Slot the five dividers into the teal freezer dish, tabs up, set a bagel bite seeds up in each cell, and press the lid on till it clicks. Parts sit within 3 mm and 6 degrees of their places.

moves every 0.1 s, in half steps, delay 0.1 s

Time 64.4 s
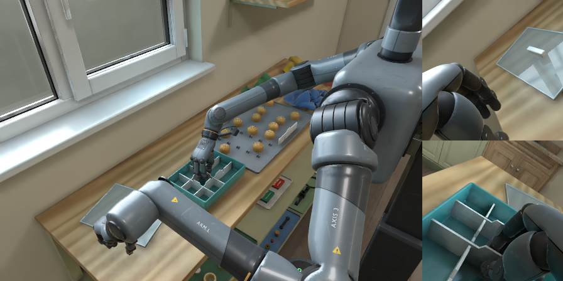C536 R492691459506598481441488421000t517539623i524554624m506554624r486543557e581613504 L444657361500600500577500436029t517476623i526430625m506430624r487460567e543621311

R500500500t500498500i500502500m500502500
R500494500t500498500i500502500m500502500
R500478500t500494500i501506500m500506500r500500502
R501458501499502501500m500506500r500499505
R504434510500506500500r500499505
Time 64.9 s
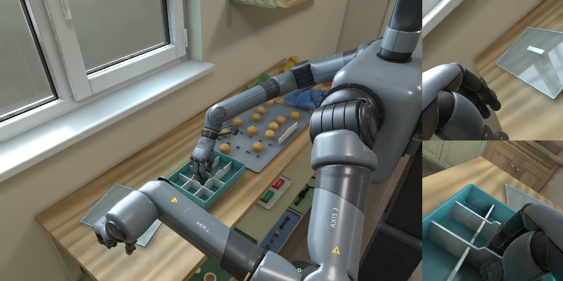C536 R492688459506598481440488421008t517534623i525559625m506559624r487542558e582611507 L444657361500600500577500436029t517476623i526430625m506430624r487460567e544621311

R508422523500514500500r500499506e526452550
R518432551503524500500i500501500r500499505
R530454579503532500500r500500504
R537476594503536500500
R538492599503538500500r500500501
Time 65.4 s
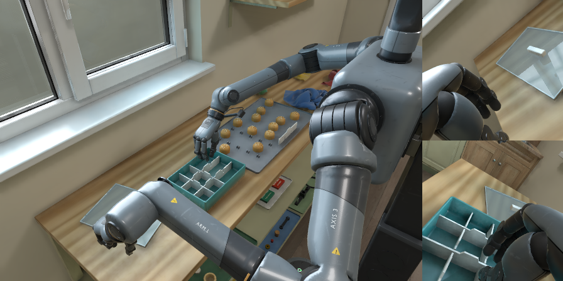C536 R495673470502598482428489432014t517532623i525562625m506562624r487540565e592601519 L444657361500600500577500436029t517476623i526430625m506430624r487460567e543621311

R538500599504538499500r500500501e568470534
R540502597506538500500e566468529
R547500593506538500500
R556500588504538499500
R566500581503538497500
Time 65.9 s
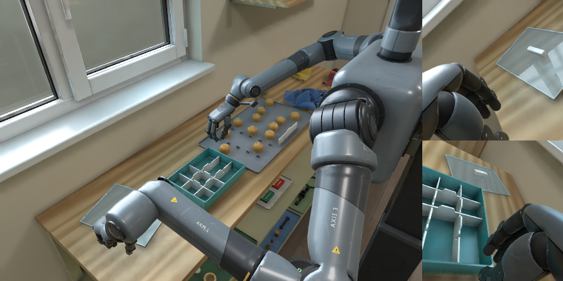C536 R506672496496599487408491461014t517532623i525562625m506562624r487540567e611594528 L444657361500600500577500436029t517476623i526430625m506430624r487460567e543621311

R574500576504536499500
R583500564506536497500
R589500556504538496500
R594502546503538497500
R598502539503538497500
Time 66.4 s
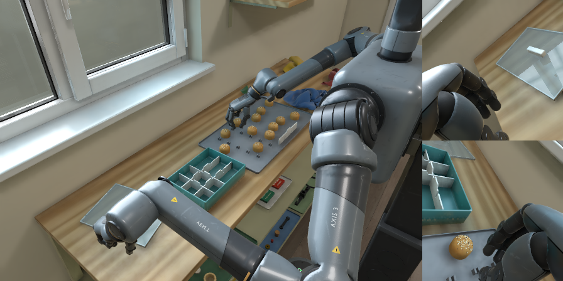C536 R526671516495600492400494495014t517532623i525562625m506562624r487540567e636592529 L444657362500600500577500436029t517476623i526430625m506430624r487460567e543621311

R602502532504538496500
R603500527503538494500
R604502523503538494500
R603502521502538496500
R601504520502538496500e556442472
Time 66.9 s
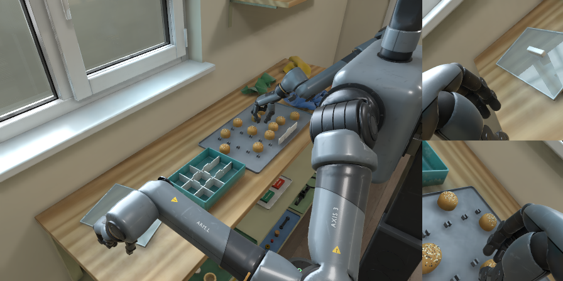C536 R553671525496600497404497529014t517532623i525562625m506562624r487540567e660586522 L444657362500600500577500436029t517476623i526430625m506430624r487460567e543621311

R599506520502536496500
R586510518502532496500
R572516515502526496500
R549522511500522497500
R531526506500516497500
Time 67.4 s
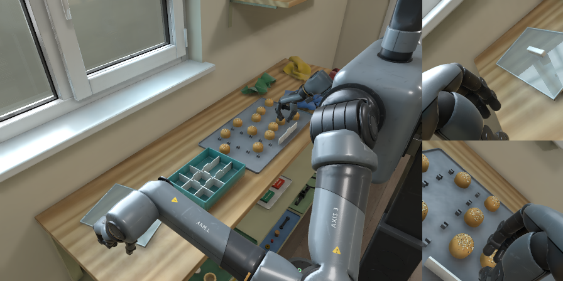C536 R579674530499600500419499559014t517532623i525562625m506562624r487540567e671572515 L444657361500600500577500436029t517476623i526430625m506430624r487460567e543621311

R514518503500508497500
hold
hold
hold
R501524499
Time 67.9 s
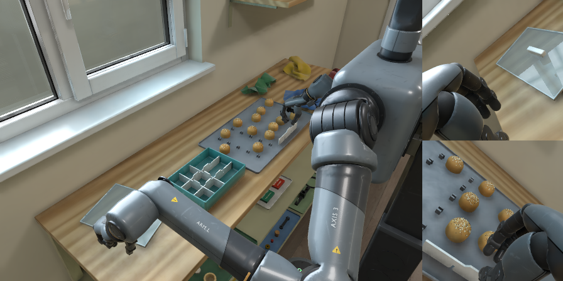C536 R581677530500600500422500563014t517532623i525562625m506562624r487540567e671574515 L444657361500600500577500436029t517476623i526430625m506430624r487460567e543621311

R503546500
R503552500
R500542500
R500524500
R500508500
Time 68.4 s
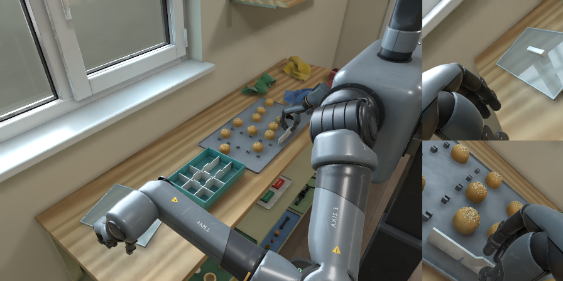C536 R582687530500600500422500563014t517532623i525562625m506562624r487540567e672584515 L444657362500600500577500436029t517476623i526430625m506430624r487460567e543621311

hold
hold
R500500500t500502500i500497500m500498500
Rt500504500i500495500m500496500
hold
Rt500504500i500495500m500496500
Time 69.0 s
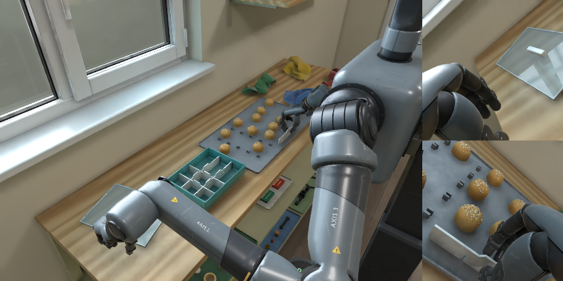C536 R582688531500600500422500563009t517534623i525559625m506560624r487540567e672585515 L444657362500600500577500436029t517476623i526430625m506430624r487460567e543621311

Rt500504500i500495500m500496500
Ri499495500m500496500
Rt500504500i500495500m500496500
Rt500499500i500498499m500498500
Rt501507498i500496498m500498499r500500499
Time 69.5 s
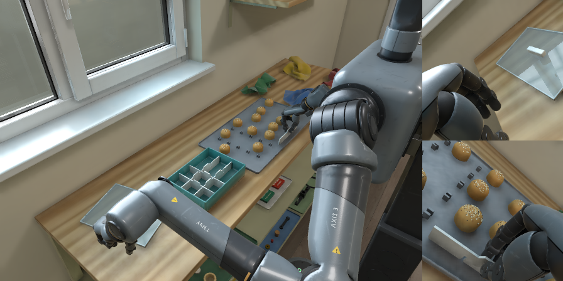C536 R582687530500600500422500563001t517537624i524554625m506555625r487540567e672585515 L444657361500600500577500436029t517476623i526430625m506430624r487460567e543621311

Rt502515495i499493497m500495497r500500497
R500496500t502521492i499491497m500493496
R500480500t502519492i499491496m500493496r500500497
R499458501i499489496m500492496r500500497
R493432501500498500500i499488495r500500497
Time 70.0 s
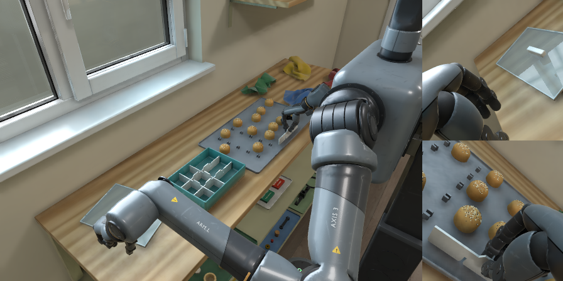C536 R582685531500600500422500563000t517540623i524554625m506554624r487540563e672580515 L444657362500600500577500436029t517476623i526430625m506430624r487460567e543621311

R480418499500494500500t502518493r500500497
R446434501500482500500r500500497
R414460505501468501500
R394482507500462503500t503518493r500501497
R389494508500462503500
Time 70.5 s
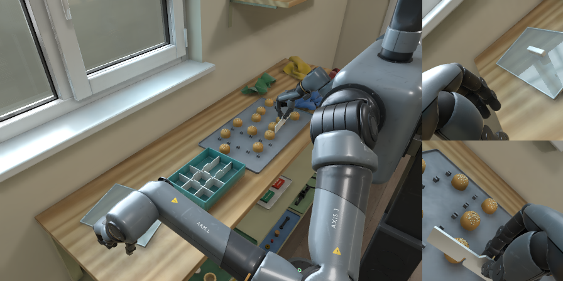C536 R568669531499600501413499549000t517539623i524553625m506554624r487540559e667578519 L444657361500600500577500436029t517476623i526430625m506430624r487460567e543621311

R390498506501462501500
R390498503501460501500r500501499e421540536
R388498501503460503500
R390498500503462503500
R391498493500462503500
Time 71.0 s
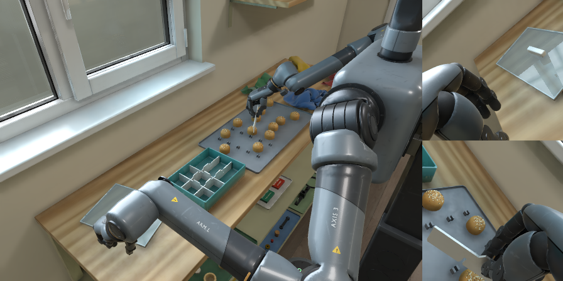C536 R541669532498600500402498518000t517539623i524553625m506554624r487542557e650589526 L444657361500600500577500436029t517476623i526430625m506430624r487460567e544621311

R393498486500462503500
R397498470501462501500
R404498454501462501500
R418498434501462504500
R434498419500462503500
